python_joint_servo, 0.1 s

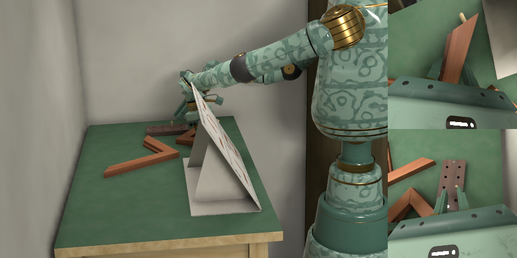R joints 42 -11 2 53 36 -66 155, 659 -68 61, 55 43 -71, 62 -78 1, 22. L joints 70 0 -90 37 114 -101 57, 504 78 20, -25 5 -97, 20 98 0, 44. Torso joints 428. Base. Camera -102 1975 765, 31 -89 -33, -95 -31 -5
right.servo_j([0.734, -0.187, 0.043, 0.933, 0.628, -1.152, 2.713])
right.gripper.move(0.022)
left.servo_j([1.216, 0.008, -1.578, 0.643, 1.983, -1.764, 0.998])
left.gripper.move(0.044)
torso.move(0.428)
base.move(0.000, 0.000, 0.000)

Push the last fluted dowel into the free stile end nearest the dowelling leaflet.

right.servo_j([0.843, -0.183, 0.047, 0.742, 0.597, -1.045, 2.701])
left.servo_j([1.216, 0.006, -1.577, 0.638, 1.987, -1.769, 0.995])
left.gripper.move(0.034)
